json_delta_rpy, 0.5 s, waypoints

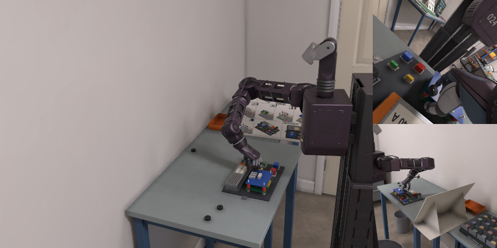R 312 -83 62, 0 0 -100, -96 27 0, 20, tips 13 19 105, 13 67 105, 5 37 62, -8 34 55, -18 33 50. Base. Camera 287 1503 992, 17 -90 -41, -98 -17 -5

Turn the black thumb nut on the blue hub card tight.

{"arm": {"position": {"x": -21.8, "y": 14.8, "z": -0.2}, "rotation": {"roll": 0.0, "pitch": -0.2, "yaw": -0.2}, "grip": 0.19, "thumb": {"thumb_x": 0.1, "thumb_y": 0.2, "thumb_z": 0.0}, "index": {"index_x": 0.1, "index_y": -10.0, "index_z": 0.0}, "middle": {"middle_x": 0.0, "middle_y": -0.5, "middle_z": 0.2}, "ring": {"ring_x": 0.0, "ring_y": 0.1, "ring_z": -0.6}, "little": {"little_x": 0.2, "little_y": 0.0, "little_z": 0.1}}, "base": {"forward": 0.2, "left": 0.1, "turn_left": 0.0}}
